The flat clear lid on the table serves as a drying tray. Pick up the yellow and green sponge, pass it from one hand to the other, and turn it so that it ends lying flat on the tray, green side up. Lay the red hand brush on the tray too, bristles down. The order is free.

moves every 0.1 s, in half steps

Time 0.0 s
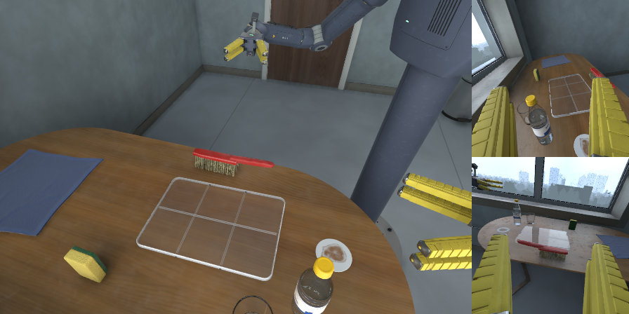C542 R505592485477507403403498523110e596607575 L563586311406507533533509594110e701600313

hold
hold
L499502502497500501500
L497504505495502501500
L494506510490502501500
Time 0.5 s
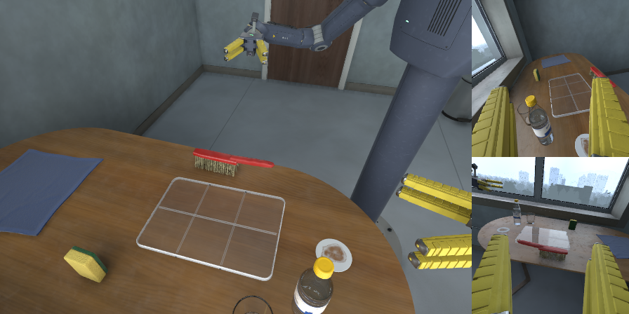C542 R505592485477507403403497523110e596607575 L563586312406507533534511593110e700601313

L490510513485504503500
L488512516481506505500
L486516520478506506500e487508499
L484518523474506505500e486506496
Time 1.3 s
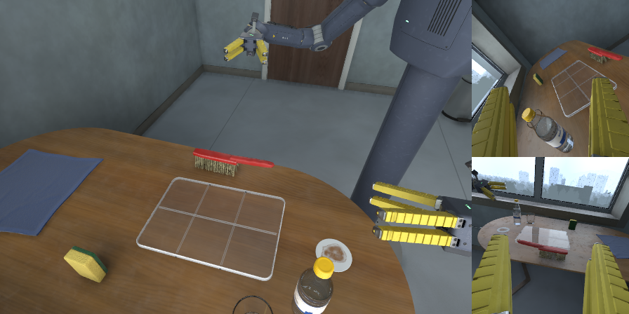C542 R505592485477507403403497523110e596607575 L556593322409512539540548578110e693605314

L476526541455516513500e472512497
L473528547451516516500e469512498
L471528550448518518500e465514500
L471528553445520519500e462514498
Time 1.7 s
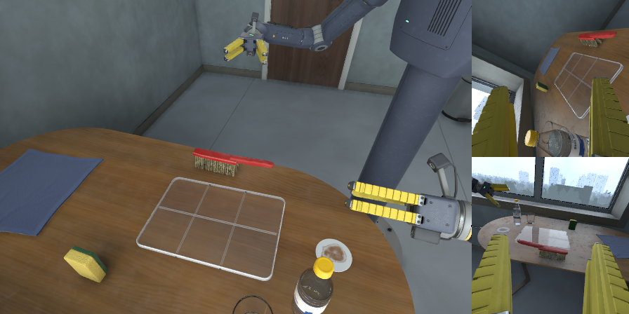C542 R505592485477507403403497523110e596607575 L550600333412518545540579547110e686608314

L470528554442522519500e459514499
L469528556440524523500e457512498
L469528556436524525500e455512497
L470528559435526527500e454510499
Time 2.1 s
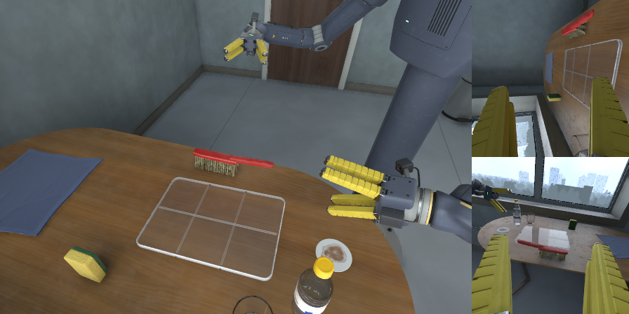C542 R505592485477507403403497523110e596607575 L543606344417525550529596500110e677611314

L471526562433530528500e450510498
L471524562432532529500e448508497
L470524563430532533500e447508499
L470524563430534536500e447506499
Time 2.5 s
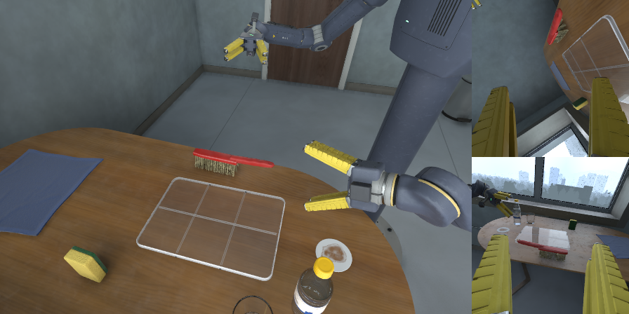C542 R505592485477507403403497523110e596607575 L536611358422533554501586449110e666614314

L472522563429536537500e445504498
L473520561427538538500e444502497
L473518561426540540500e443500499
L473516558427540541500e441498498
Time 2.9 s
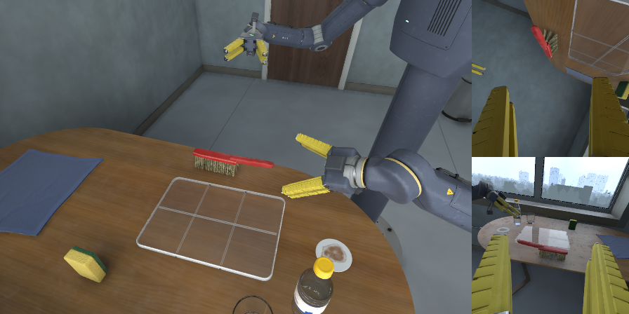C542 R505592485477507403403497523110e596607575 L530615371427541555462544418110e654615314

L475516555426542542500
L477514554426544542500
L477512551426544542500
L479510548426544542500
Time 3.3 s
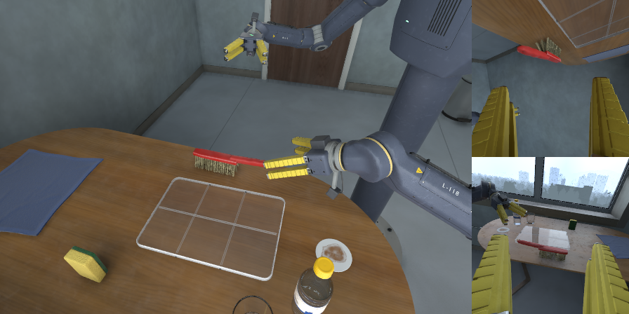C542 R505592485477507403403497523110e596607575 L525618382431548554433483428110e642614314

L478508545428544544500
L480508542428544544500
L479506539429544542500
L481504535430544540500
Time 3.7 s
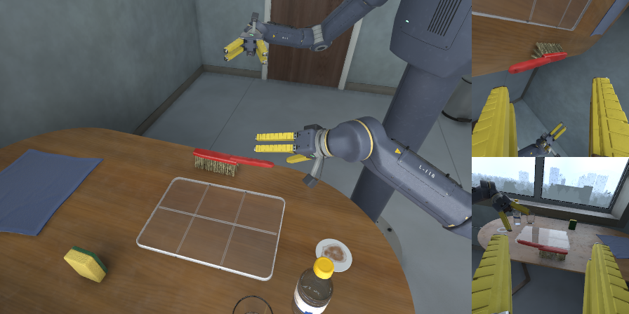C542 R505592485477507403403497523110e596607575 L521620391431554548430434474110e631612314

L481502533432544541500
L483500532433542539500
L484498528434540538500
L483496525437540537500
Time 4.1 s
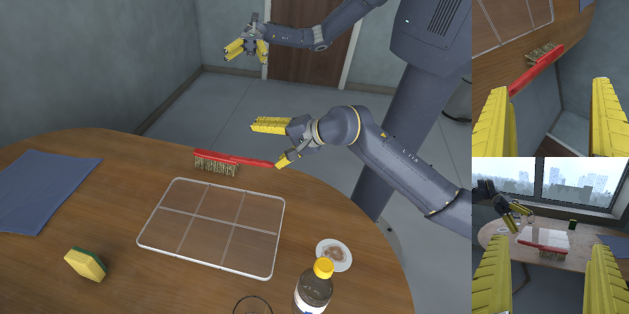C542 R505592485477507403403497523110e596607575 L518620396430557543449418525110e620608314

L485496521439538533500
L486496520441536533500
L485494517444534532500
L487494513446532529500
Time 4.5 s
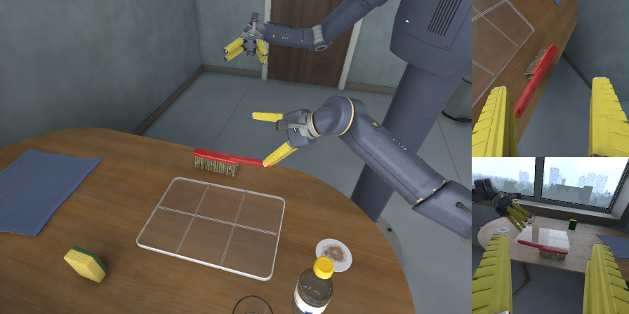C542 R505592485477507403403497523110e596607575 L514619401426557537481430569110e612603313

L487492513449530528500
L490492513453528525500e471482502
L491494511456526523500e476486502
L490494508458524520500e476484502
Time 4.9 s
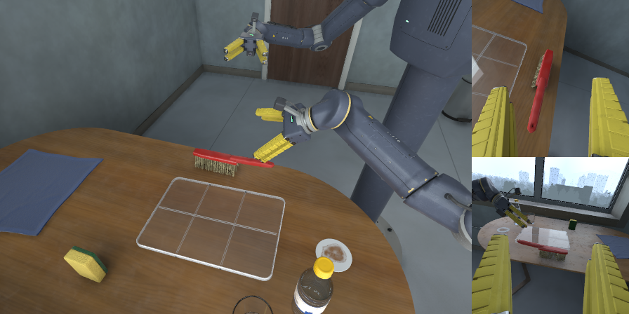C542 R505592485477507403403497523110e596607575 L512617403423555532511462592110e606599313

L490492508463520520500
L493492508467518517500
L494494506470516515500
L495496504475514511500
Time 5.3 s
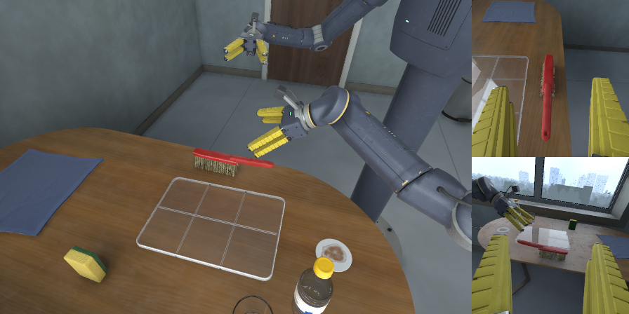C542 R505592485477507403403497523110e596607575 L510616405420553529527487596110e601596313

L496496502481510509500
L496496502483508509500
L498498503487506506500
L497498501494504503500
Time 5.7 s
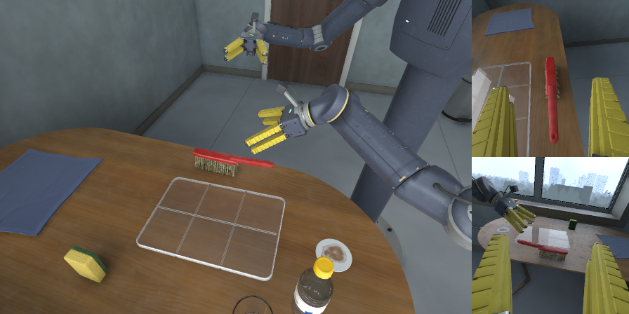C542 R505592485477507403403497523110e596607575 L510615405419552528532499595110e599594313

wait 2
L502500501500500500500
hold
L500500500500500500462
L495514501
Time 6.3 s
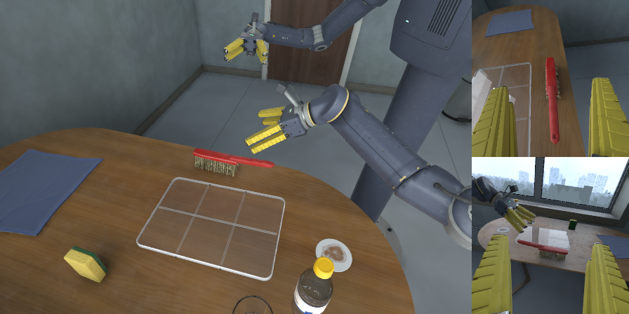C542 R505592485477507403403497523110e596607575 L510615405419552528533500594110e599593313

L486534504
L477558507
L471574511
L467584513500502500500
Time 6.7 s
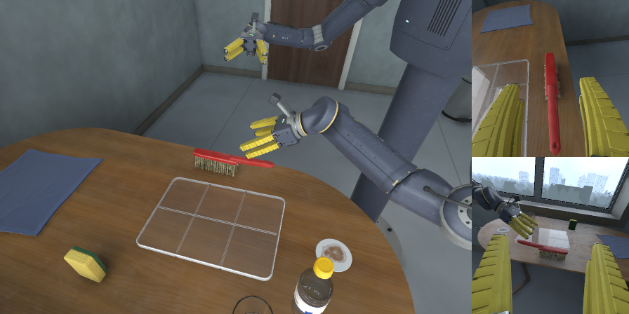C542 R505592485477507403403497523110e596607575 L505626407419552528533500594078e599597317

L465584512e502534536
L463572511
L462556513499500502481
L462538513
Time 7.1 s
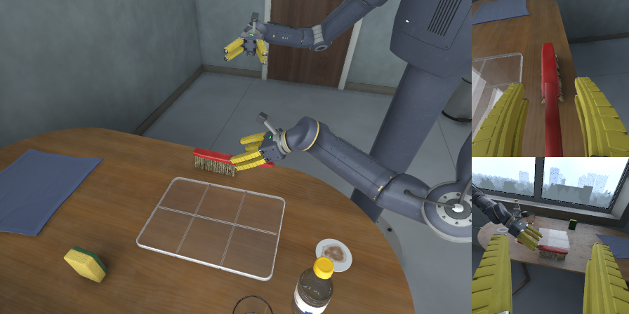C542 R505592485477507403403497523110e596607575 L498640409419552529534500594073e598603324

L468528511
L477514507
hold
L499500502
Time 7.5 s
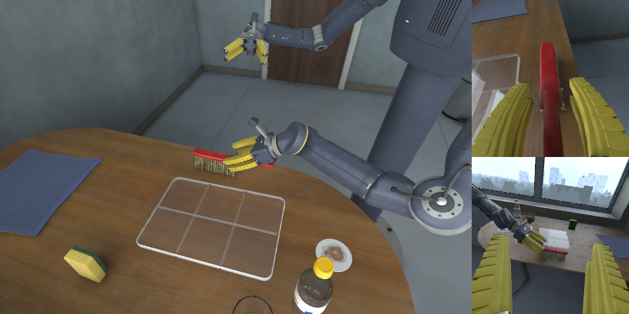C542 R505592485477507403403497523110e596607575 L492645411419551529534500594056e595604328

L500500500500500500460
L500500500500500500460
L500500500500500500460
L500500500500500500463
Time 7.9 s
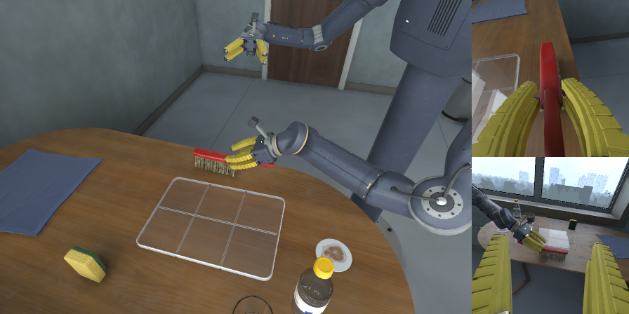C542 R505592485477507403403497523110e596607575 L493645411419551529534500594035e595604328

hold
hold
L497476494
L495450488
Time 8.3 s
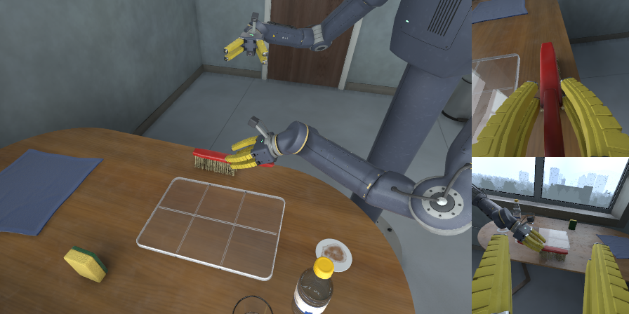C542 R505592485477507403403497523110e596607575 L493643411419551529534500594033e595603327

L494436487
L495442488500500500500
L498464492
hold
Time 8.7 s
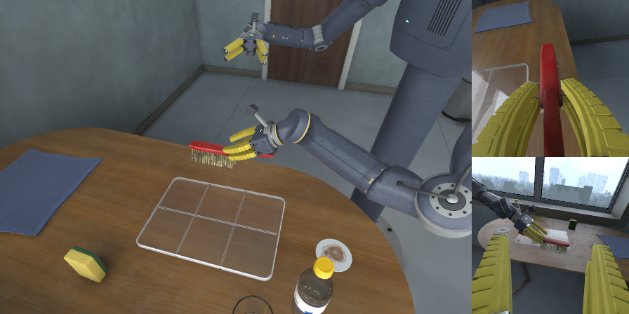C542 R505592485477507403403497523110e596607575 L492632408419552528533500594033e592597323

hold
hold
L488500472502494501500
L476500442502490501500
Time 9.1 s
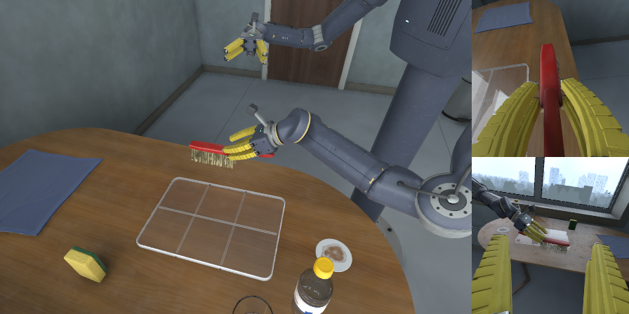C542 R505592485477507403403497523110e596607575 L491632406419552527532500595033e592597322

L467500414501486503500
L463500402501482503500
L460500395499480502500
L460500395499480502500
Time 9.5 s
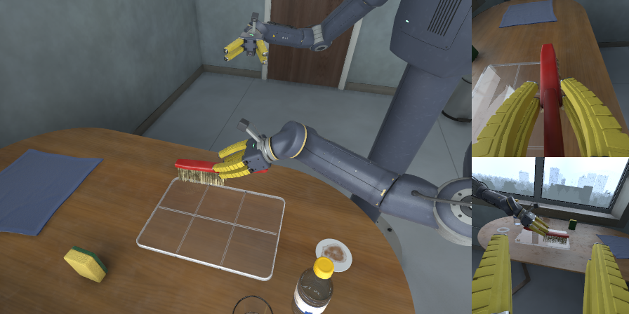C542 R505592485477507403403497523110e596607575 L483633387416551518521500598033e595593317

L460500398501480503500e513492482
L460500395501480503500e511492485
L460500395501482503500e506490485
L460498395501482503500e503488488
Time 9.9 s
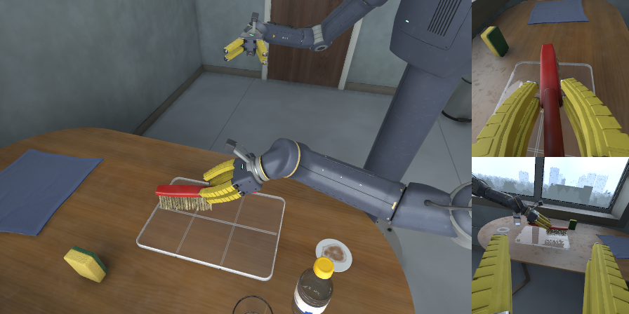C542 R505592485477507403403497523110e596607575 L475633365414550506507500600033e597591313

L462500394499480502500e498488492
L462500394499480502500e494488494
L461500396501480503500e492490498
L461500396502480501500e487488502
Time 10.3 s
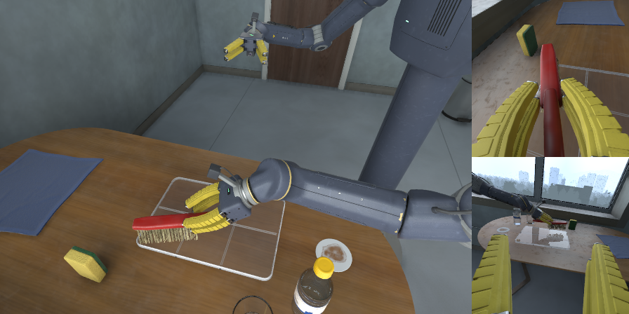C542 R505592485477507403403497523110e596607575 L466633342413549494493499600033e596588311

L460500398502480501500e484488504
L463500402499482502500e480488507
L470498417499484502500e482490508
L478498438499488502500e486494508
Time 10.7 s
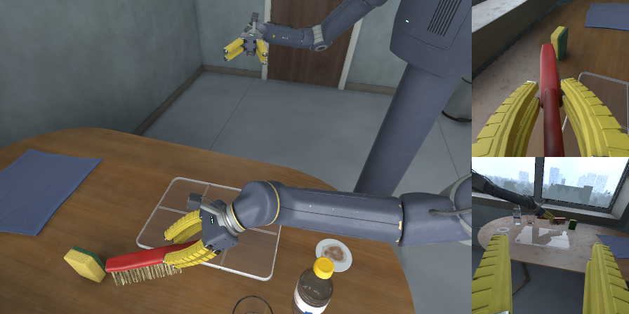C542 R505592485477507403403497523110e596607575 L459633322414549484480499598033e592585312

L488498470
L496498491
hold
hold
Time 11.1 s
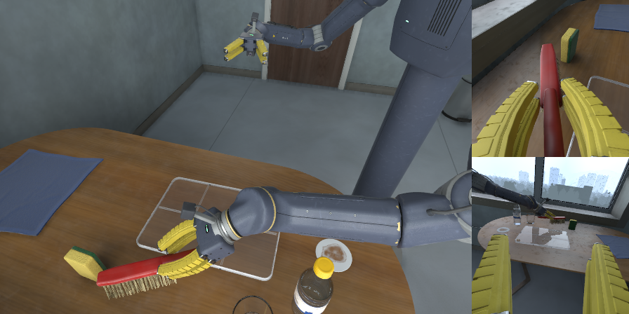C542 R505592485477507403403497523110e596607575 L457633318415548481478499598033e590584313

L476506497500500500500
L450512494501500498500
L432516493500500496500
L431518492
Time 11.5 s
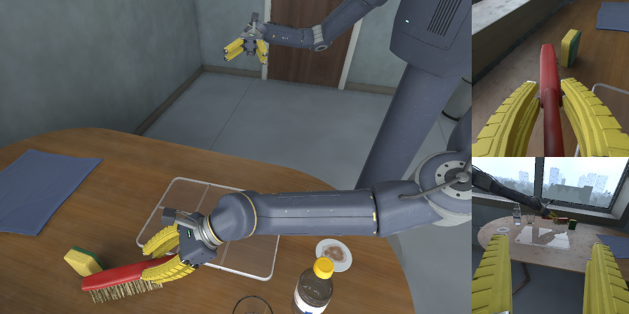C542 R505592485477507403403497523110e596607575 L447636316415550482478499598033e581581320

L437516493499498497500
L448514497499498497500
L457508498499500497500
L468504507e452486574
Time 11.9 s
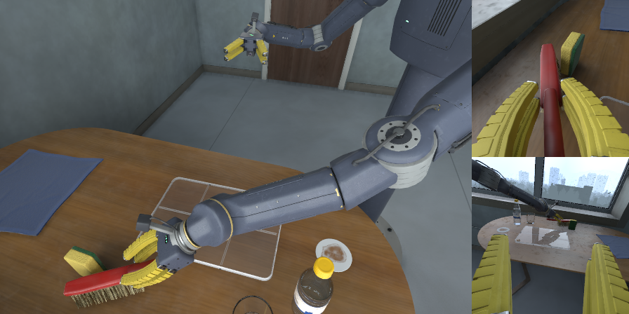C542 R505592485477507403403497523110e596607575 L437639316416552482478499598033e566576336

L480498518498498499500
L498504527
L506502529
L513500526
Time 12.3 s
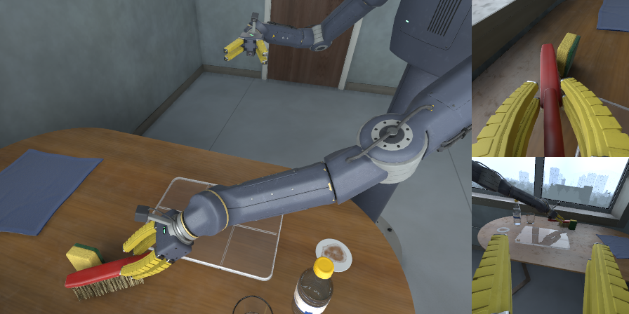C542 R505592485477507403403497523110e596607575 L436639321417552480477500597033e565577340

L512498523
L508498514
hold
hold
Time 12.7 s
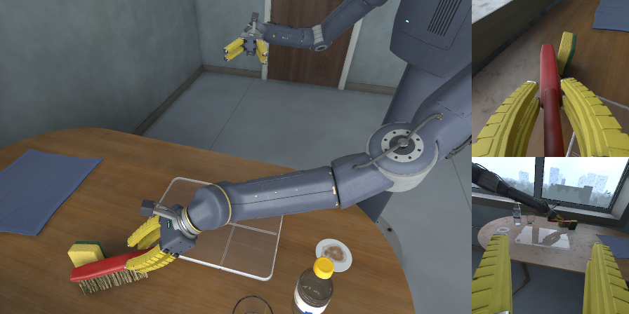C542 R505592485477507403403497523110e596607575 L437639324417552481477500597033e568579337

hold
L500498496508500502500
L499498490514498504500
L500498484519496504500
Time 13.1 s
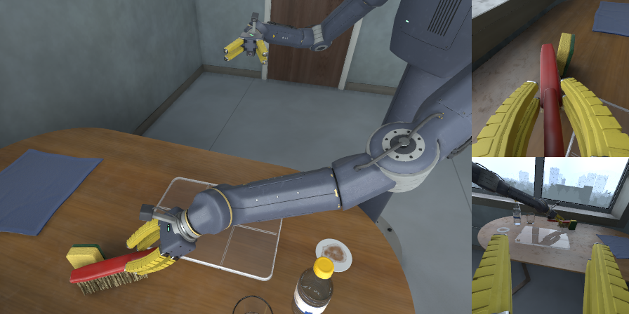C542 R505592485477507403403497523110e596607575 L437639322416552484477493597033e568579336

L499498486521496503500
L497500485521496503500
L495500485519496504500
L494502487517496503500
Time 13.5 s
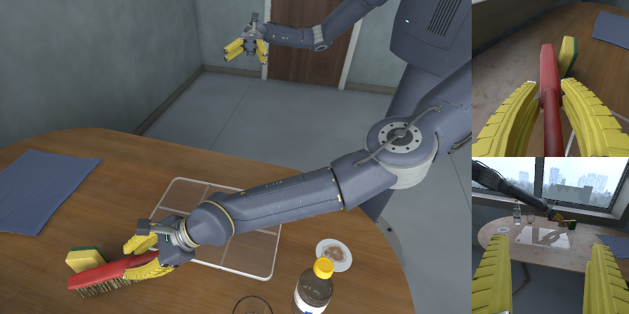C542 R505592485477507403403497523110e596607575 L437640320416553489474478594033e566576336

L494500487515496502500
L493496500510496503500
L495500516
L498500527502500501500
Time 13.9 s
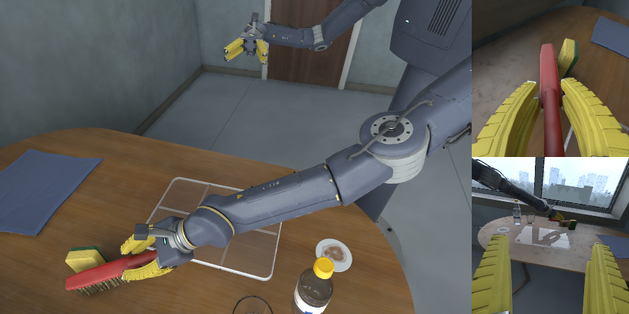C542 R505592485477507403403497523110e596607575 L436640321415552490473473592033e564575338

L500498528
L499494530501500498500
L499492534500502496500
L497490537501504494500
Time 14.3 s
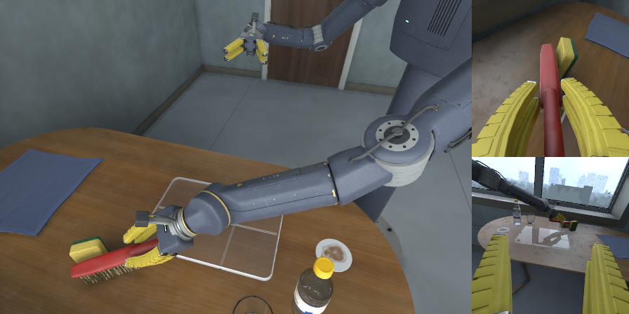C542 R505592485477507403403497523110e596607575 L436639327417555491473473592033e566576337

L496490535503506495500
L495490536503508495500
L495490532501508494500
L497494521500506496500
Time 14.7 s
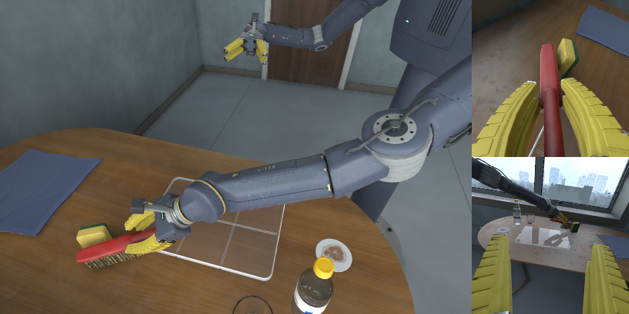C542 R505592485477507403403497523110e596607575 L434637334419558496476472593033e564573338

hold
hold
hold
hold
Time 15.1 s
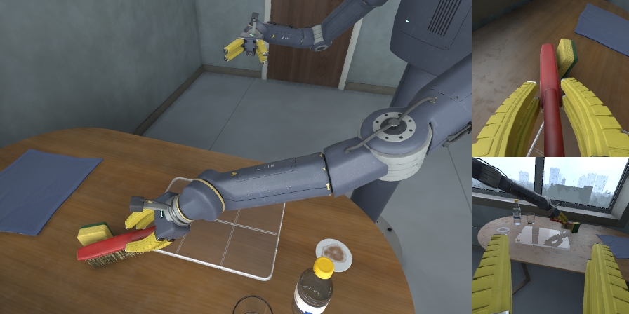C542 R505592485477507403403497523110e596607575 L435637335419559497476473593033e564573338

hold
L502498520500506500500
L503498541500512500500
L506500557500518500500
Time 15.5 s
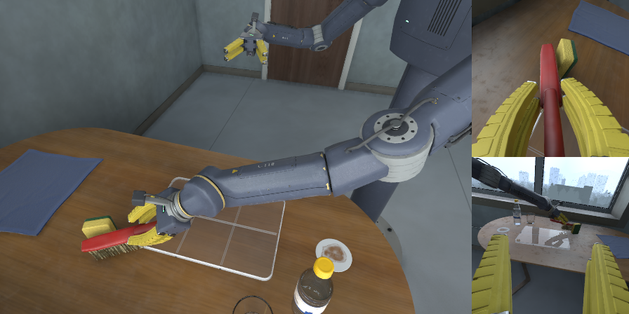C542 R505592485477507403403497523110e596607575 L435637340419559501482473594033e564573337

L510500562502520501500
L514498564502520501500
L515498565500520500500
L516498563500522500500
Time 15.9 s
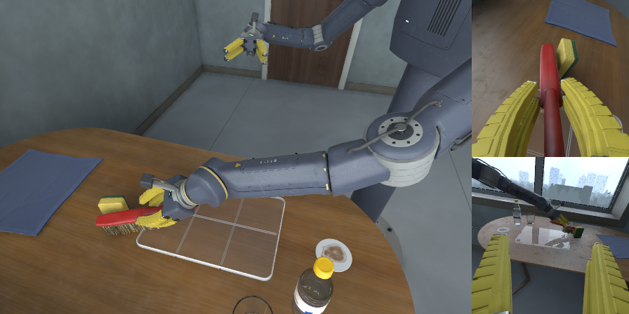C542 R505592485477507403403497523110e596607575 L438637354420559513496473596033e565573335

L519500562499522502500
L522498562499520502500
L525500561500520500500
L527498560502516501500
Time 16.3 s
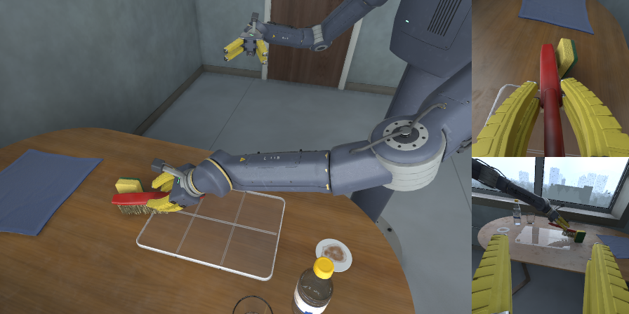C542 R505592485477507403403497523110e596607575 L441637365423559523508473596033e567573333

L528500558502510501500
L531500558
L531500558
L530498555
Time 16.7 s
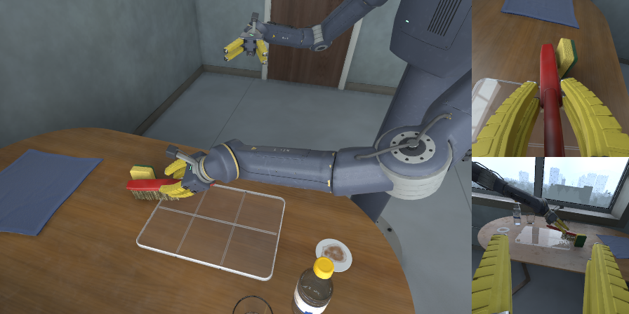C542 R505592485477507403403497523110e596607575 L449637379424559526512473595033e570577331

L527498553
L523498544
L519500534
L509500519
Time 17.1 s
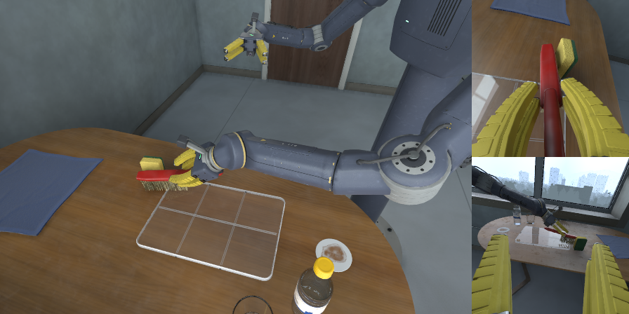C542 R505592485477507403403497523110e596607575 L453637387424559527512473595033e573583332

hold
L500498500
hold
L502496497
L507482481
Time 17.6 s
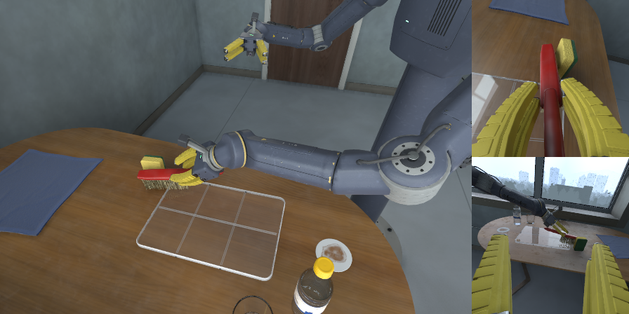C542 R505592485477507403403497523110e596607575 L453637387424559527512473595033e573583332

L518468462497498501500
L540464447494490503500
L560472445488482505500
L570484448483476509500
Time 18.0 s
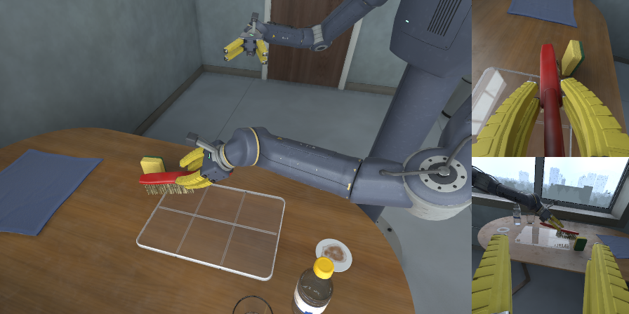C542 R505592485477507403403497523110e596607575 L461631378421559518506478597033e581584322

L570494455481474509500
L573500459479472508500
L574500460479470508500
L573504462481470509500
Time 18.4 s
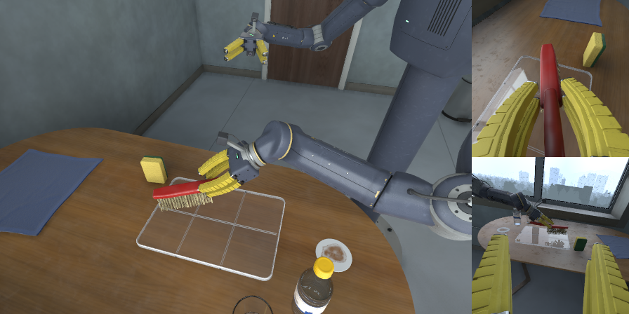C542 R505592485477507403403497523110e596607575 L476630369417555494487492599033e593594319

L573508462481472509500
L568524463482476508500
L559540467485480505500
L540546479491488504500
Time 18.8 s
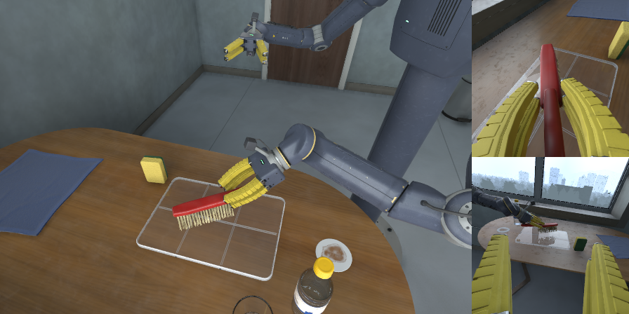C542 R505592485477507403403497523110e596607575 L489633362417549475472502596033e603603319

L520540489
L508526495
L503514499
hold
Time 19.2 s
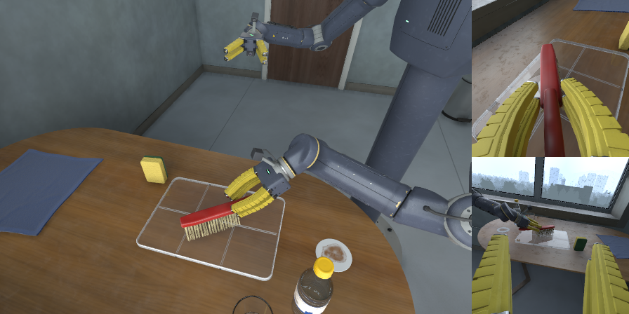C542 R505592485477507403403497523110e596607575 L493640359417548470468504595033e606606320

L499502502
L500500500
hold
L500498500500500500523
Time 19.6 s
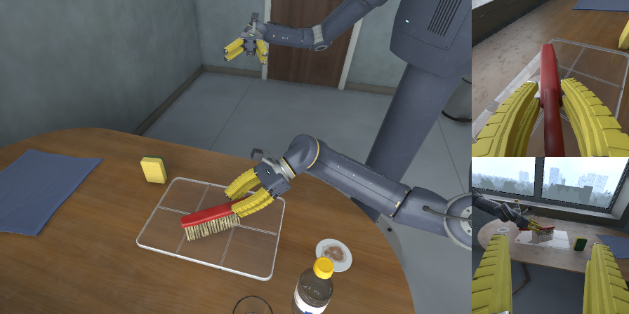C542 R505592485477507403403497523110e596607575 L493640360417548470468504595033e606606320

L500500500
hold
hold
hold
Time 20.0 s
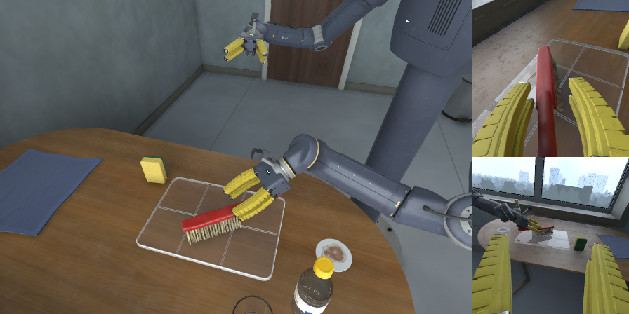C542 R505592485477507403403497523110e596607575 L493640360417548470468504595058e606606320

hold
L500496500500500500510
L501470503
L498442508500502500500
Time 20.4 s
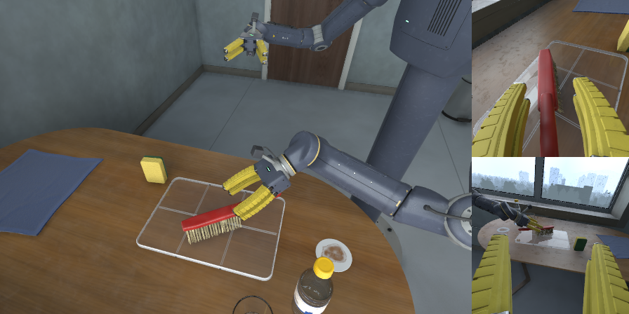C542 R505592485477507403403497523110e596607575 L493636360417548471469504595069e606605320

L477432528501508498500
L453440549502514497500
L429464565502520497500
L418492568501524494500
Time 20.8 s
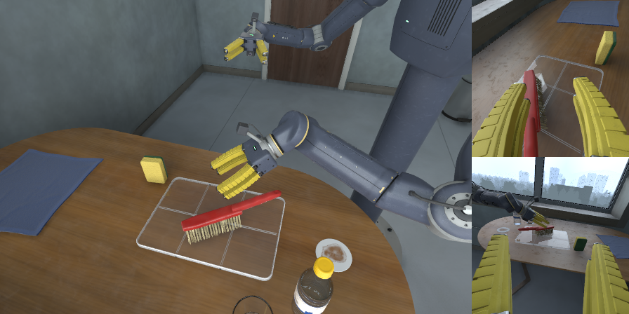C542 R505592485477507403403497523110e596607575 L482626370416550480479503598069e597600322

L412508571503524495500
L411512573503524495500
L415514573503526495500
L414514572503526495500
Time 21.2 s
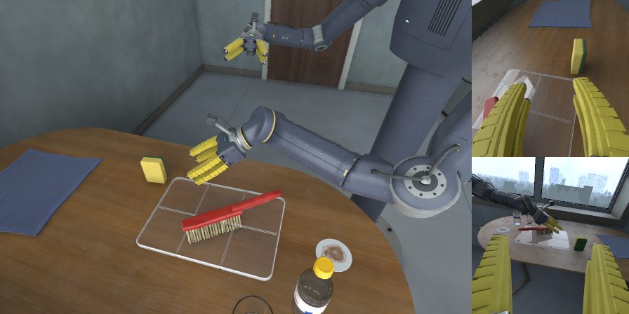C542 R505592485477507403403497523110e596607575 L464629385416553496497502600069e581593331

L414514572502524497500
L417514570502524497500
L432512557502520497500
L451508541502514497500
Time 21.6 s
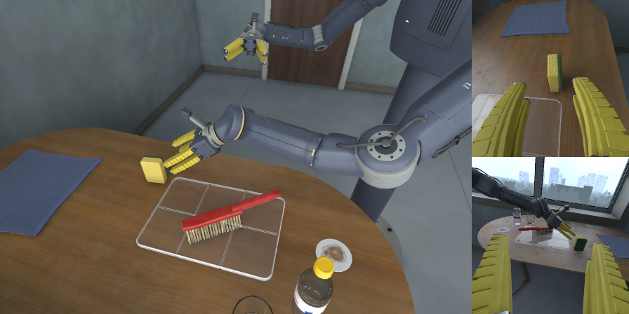C542 R505592485477507403403497523110e596607575 L447631398417555509512501599069e568585344

L475506523501508498500
hold
L500504500
hold
